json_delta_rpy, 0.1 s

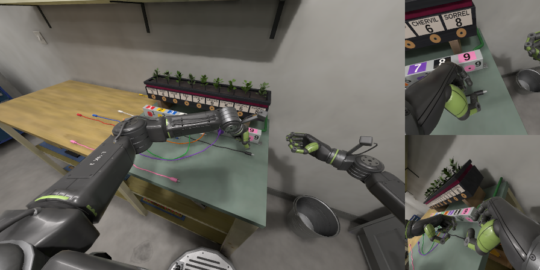R 545 -242 110, -3 98 -21, 100 3 -1, 8, tips 17 30 106, 18 64 107, 6 44 74, -10 40 66, -22 39 60. L 546 -104 67, -15 -45 -88, -99 6 14, 9, tips 18 -30 106, 18 -64 108, 7 -44 74, -10 -41 66, -21 -39 60. Base. Camera 105 14 505, 72 15 -68, 20 -98 0

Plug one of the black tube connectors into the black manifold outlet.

{"left": {"position": {"x": -0.1, "y": -0.4, "z": -9.3}, "rotation": {"roll": 0.4, "pitch": -0.5, "yaw": -1.7}}}
